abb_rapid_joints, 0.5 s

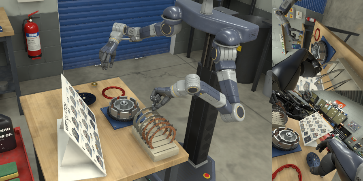R joints 70 66 -72 110 73 -59 -2, 512 -206 187, 26 17 -95, 79 52 31, 60, tips 15 10 125, 24 84 125, 6 84 126, -10 40 66, -22 39 59. L joints 64 42 -60 111 74 -83 -84, 473 178 129, 60 -7 -79, 11 99 0, 0, tips 15 -42 124, 17 -53 125, 7 -44 66, -10 -41 58, -21 -41 53. Torso joints 630. Base. Camera 1232 1084 950, -49 -69 -53, -83 55 5
T_ROB_R: MoveAbsJ [70.2,65.6,-71.6,109.9,73.1,-59.2,-1.9], vmax, fine, tool0;
T_ROB_R: g_MoveTo 59.5;
T_ROB_R: Set_thumb [15.0,9.6,124.8];
T_ROB_R: Set_index [23.9,84.4,125.3];
T_ROB_R: Set_middle [6.2,83.8,125.6];
T_ROB_R: Set_ring [-9.6,40.4,66.1];
T_ROB_R: Set_little [-21.5,39.4,59.4];
T_ROB_L: MoveAbsJ [64.0,41.7,-60.1,110.6,74.5,-82.7,-83.6], vmax, fine, tool0;
T_ROB_L: g_MoveTo 0.0;
T_ROB_L: Set_thumb [15.1,-42.4,124.0];
T_ROB_L: Set_index [16.8,-53.4,125.2];
T_ROB_L: Set_middle [6.6,-43.9,65.5];
T_ROB_L: Set_ring [-9.5,-40.6,58.1];
T_ROB_L: Set_little [-21.4,-40.6,53.1];
Set_torso [629.7];
Set_base [0.0,0.0,0.0];

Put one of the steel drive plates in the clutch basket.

T_ROB_R: MoveAbsJ [70.2,65.6,-71.6,109.9,73.1,-59.2,-2.0], vmax, fine, tool0;
T_ROB_R: g_MoveTo 59.7;
T_ROB_R: Set_thumb [15.1,9.3,124.8];
T_ROB_R: Set_index [23.8,84.5,125.3];
T_ROB_R: Set_middle [6.2,83.9,125.6];
T_ROB_R: Set_ring [-9.6,40.6,65.8];
T_ROB_R: Set_little [-21.4,39.3,59.4];
T_ROB_L: MoveAbsJ [59.6,49.5,-56.2,114.0,76.3,-84.9,-79.4], vmax, fine, tool0;
T_ROB_L: Set_thumb [17.0,-62.3,115.5];
T_ROB_L: Set_index [20.3,-33.3,115.9];
T_ROB_L: Set_middle [6.6,-44.4,63.1];
T_ROB_L: Set_ring [-10.5,-41.8,56.7];
T_ROB_L: Set_little [-21.4,-41.6,51.1];
Set_base [0.1,0.1,0.0];
